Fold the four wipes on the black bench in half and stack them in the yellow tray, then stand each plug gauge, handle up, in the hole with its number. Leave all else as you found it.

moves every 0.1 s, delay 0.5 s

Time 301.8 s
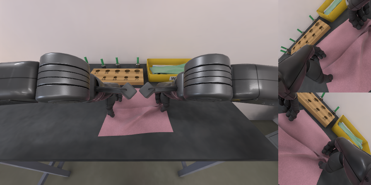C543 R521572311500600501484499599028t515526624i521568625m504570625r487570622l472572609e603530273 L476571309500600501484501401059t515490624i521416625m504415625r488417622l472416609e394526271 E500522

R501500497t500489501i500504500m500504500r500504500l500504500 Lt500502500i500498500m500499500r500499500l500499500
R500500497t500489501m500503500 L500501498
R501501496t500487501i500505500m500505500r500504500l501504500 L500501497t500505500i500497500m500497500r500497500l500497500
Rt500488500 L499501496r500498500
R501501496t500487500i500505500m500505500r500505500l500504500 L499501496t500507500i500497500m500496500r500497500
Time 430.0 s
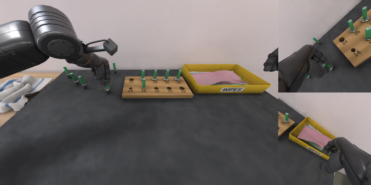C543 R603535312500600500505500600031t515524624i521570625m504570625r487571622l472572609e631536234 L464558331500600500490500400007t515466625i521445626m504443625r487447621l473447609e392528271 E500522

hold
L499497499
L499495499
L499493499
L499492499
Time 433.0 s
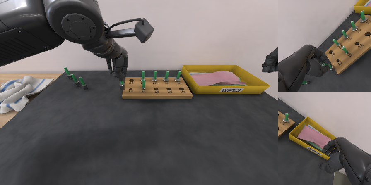C543 R603536313500600500505500600031t515524624i521570625m504570625r487571622l472572609e631536235 L486547324498600506481505402004t515463624i521445625m504444626r487450621l472448609e409518278 E500522

L541499504501505500500e537497508
L542499507500504499500e539496506
L542498506500504499500
L542499506500504499500
L539500507501504500500
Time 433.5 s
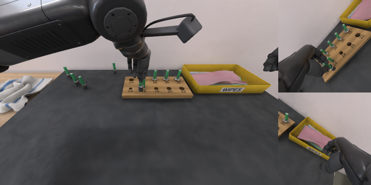C543 R603535312500600500505500600031t515524624i521570625m504570625r487571622l472572609e631536234 L503545320498600506473505404004t515463624i521445625m504444626r487450621l472448609e420515281 E500522

L534501508501503500500
L530501508501503499500e532500499
L528502508e531496496
L528502509501502499500e531495494
L528502509501502500500
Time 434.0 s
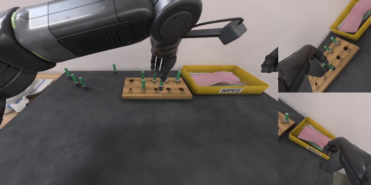C543 R603536313500600500505500600031t515524624i521570625m504570625r487571622l472572609e631536235 L526547324499600506466505406004t515463624i521445625m504444626r487450621l472448609e442515285 E500522

L524502507
L514505503
L506506502
L503506501t498491497i500502499
R498498499 L503504500
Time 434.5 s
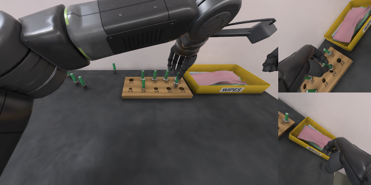C543 R603535312500600500505500600031t515524624i521570625m504570625r487571622l472572609e631536235 L539547327499600506462505408004t515463624i521445625m504444626r487450621l472448609e453513283 E500522

hold
hold
hold
L499499499499500500500
L499499499499500501500
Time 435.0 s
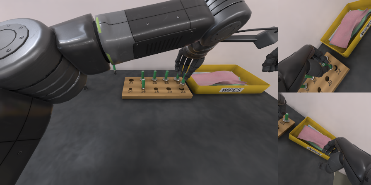C543 R603536312500600500505500600031t515524624i521570625m504570625r487571622l472572609e631536235 L547551330499600507461506408004t515463624i521445625m504444626r487450621l472448609e462516282 E500522

L500500498499500501500
L500499498499500502500
hold
hold
hold
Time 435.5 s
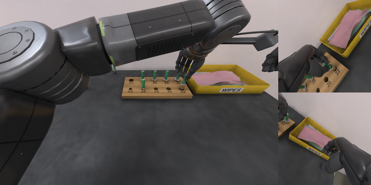C543 R603536312500600500505500600031t515524624i521570625m504570625r487571622l472572609e631536235 L547551330499600506461505408004t515463624i521445625m504444626r487450621l472448609e462516283 E500522

hold
L499499500
hold
L499500500
L499500499
L499501499
hold
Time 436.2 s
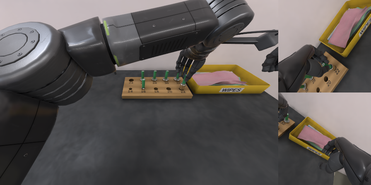C543 R603536312500600500505500600031t515524624i521570625m504570625r487571622l472572609e631536235 L548551330497600505461503408004t515463624i521445625m504444626r487450621l472448609e464516282 E500522

L499501499
L499502499
L499503499
hold
hold
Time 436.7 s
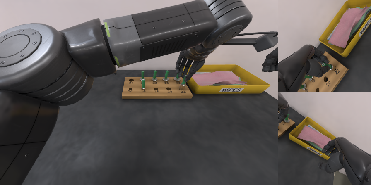C543 R603536312500600500505500600031t515524624i521570625m504570625r487571622l472572609e631536235 L548552330497600505461503408004t515463624i521445625m504444626r487450621l472448609e464517282 E500522

hold
L498499498
L498500499
L499502499
L499503499
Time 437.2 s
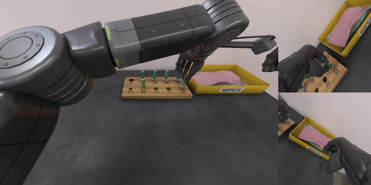C543 R603536312500600500505500600031t515524624i521570625m504570625r487571622l472572609e631536235 L548554330497600505461503408004t515463624i521445625m504444626r487450621l472448609e464518283 E500522

L499504498
L499503499
L499502499
L499501499
hold
L499500499
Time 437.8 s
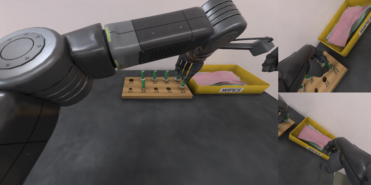C543 R603536312500600500505500600031t515524624i521570625m504570625r487571622l472572609e631536235 L548555330497600505461503408004t515463624i521445625m504444626r487450621l472448609e463518283 E500522

hold
hold
hold
Lt499495499i500501500m500504498
Lt501500500i500501500m500501500
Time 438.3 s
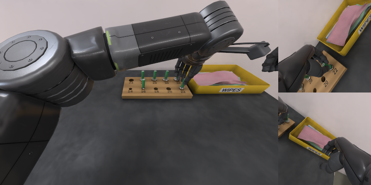C543 R603536312500600500505500600031t515524624i521570625m504570625r487571622l472572609e631536235 L548556330497600505461503408004t515463624i521445625m504444626r487450621l472448609e463519283 E500522

Lt500501500i500499500m500499500r500499500l500499500
Lt500502500i500498500m500498500r500498500l500498500
Lt499502500i500497500m500497500r500497500l500497500
Lt500502500i500497500m500497500r500496500l500496500
Lt500507499i500492500m500492499r500489500l500492500
Lr500492500l500488500
Lt500505500r500491500l500490500
Li500498500m500499500r500493500l500494500
L499498499
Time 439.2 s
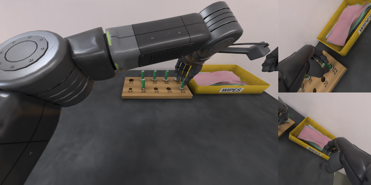C543 R603536313500600500505500600031t515524624i521570625m504570625r487571622l472572609e631536235 L548557330497600505461503408009t516466625i521443625m504441626r487448621l472446609e463519283 E500522

L499496499
L499492499
L499487498
L499484498
L499483498
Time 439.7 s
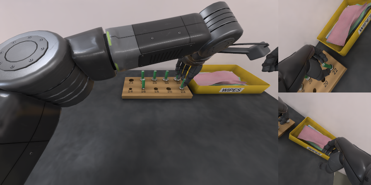C543 R603536312500600500505500600031t515524624i521570625m504570625r487571622l472572609e631536235 L548557330497600505461503408024t515473624i521435625m504433625r487435621l472432609e463519283 E500522

L499485499
L499488499e502494495
L499492499
hold
L499498499
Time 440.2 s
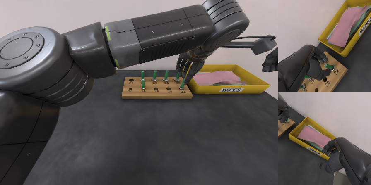C543 R603536312500600500505500600031t515524624i521570625m504570625r487571622l472572609e631536235 L548553330497600505461503408024t515473624i521434625m504434625r487433621l472432609e464517283 E500522

hold
hold
L485496500499499498500
L470494501498497497500
L459493503497496497500
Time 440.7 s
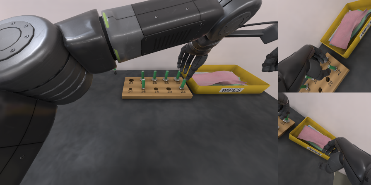C543 R603536313500600500505500600031t515524624i521570625m504570625r487571622l472572609e631536235 L548548330497600505461503408024t515473624i521434625m504434625r487433621l472432609e464515281 E500522

L460494502496496498500
L458495503497496499500e464499503
L455496503499495499500e463498502
L451497504500495500500e458498499
L450498504500495500500
L449497505500495500500
